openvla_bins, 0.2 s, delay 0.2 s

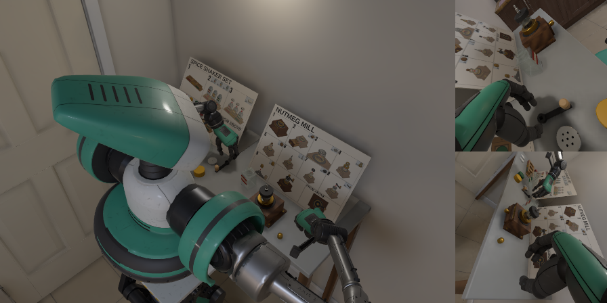R 252 255 1194, 23 54 81, -45 -68 58, 33, tips 15 23 124, 24 70 125, 6 71 125, -10 40 66, -22 39 59. L -6 16 1594, 0 71 71, -79 -43 43, 33, tips 15 -23 124, 24 -71 126, 6 -71 125, -10 -40 66, -22 -39 60. Base. Camera 2051, -1 -72 -70

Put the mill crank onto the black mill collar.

128 128 128 128 128 128 87 128 128 128 128 128 128 128 128 128 128 128 128 128 128 128 129 136 136 128 128 128 88 128 128 128 128 128 128 128 128 128 128 128 128 128 128 128 128 128 128
